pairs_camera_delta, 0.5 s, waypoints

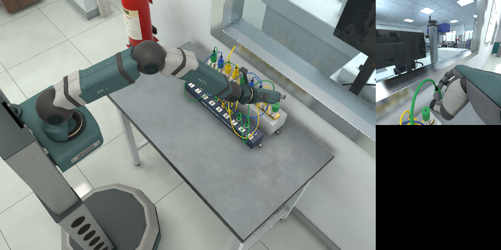R 343 -120 1351, 41 -9 91, 88 28 -38, 3, tips 18 34 106, 19 59 108, 7 45 63. Base. Camera 2125, -1 -57 -82

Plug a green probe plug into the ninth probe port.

position x=+45 y=-10 z=+66 rotation rx=+13.6 ry=+1.5 rz=+4.4 grip=-3 thumb thumb_x=+0 thumb_y=+7 thumb_z=-3 index index_x=+1 index_y=-9 index_z=-6 middle middle_x=+0 middle_y=+0 middle_z=+0 | base forward=+0 left=+0 turn_left=+0.0
